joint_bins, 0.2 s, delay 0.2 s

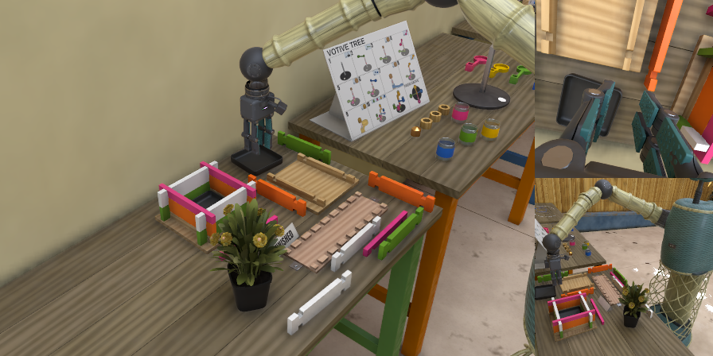R joints 116 18 30 70 -42 -59 38, 926 -221 122, -1 0 -100, 24 97 0, 36. Torso joints 648. Base. Camera 224 890 911, 43 -70 -57, -85 -52 0

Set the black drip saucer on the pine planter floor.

118 125 129 112 131 126 123 81 128 128 128 128
